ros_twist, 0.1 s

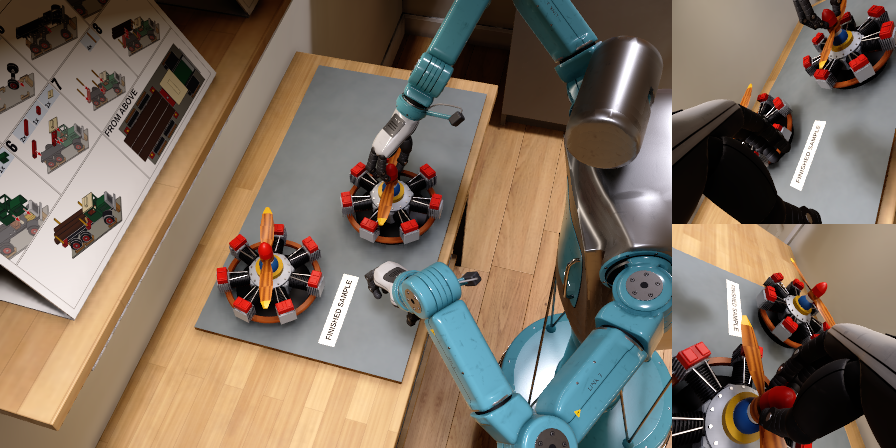R 502 -144 166, 0 0 -100, 82 57 0, 19, tips 15 31 124, 22 64 125, 4 66 126. L 496 202 215, 0 0 -100, -62 78 1, 63, tips 15 -8 124, 21 -86 125, 4 -86 126. Base. Camera 491 908 1427, 8 -59 -81, -100 -3 -7

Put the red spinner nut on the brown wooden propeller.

right_twist: {linear: {x: 0.002, y: 0.007, z: 0.000}, angular: {x: -0.03, y: 0.03, z: -1.62}}
right_gripper: {position: 0.004}
right_thumb: {thumb_x: 0.000, thumb_y: 0.000, thumb_z: 0.000}
right_index: {index_x: 0.000, index_y: 0.000, index_z: 0.000}
right_middle: {middle_x: 0.000, middle_y: 0.000, middle_z: 0.000}
left_twist: {linear: {x: 0.000, y: 0.000, z: 0.000}, angular: {x: 0.00, y: 0.00, z: 0.00}}
left_gripper: {position: 0.063}
left_thumb: {thumb_x: 0.000, thumb_y: 0.000, thumb_z: 0.000}
left_index: {index_x: 0.000, index_y: 0.000, index_z: 0.000}
left_middle: {middle_x: 0.000, middle_y: 0.000, middle_z: 0.000}
cmd_vel: {linear: {x: 0.000, y: 0.000}, angular: {z: 0.00}}
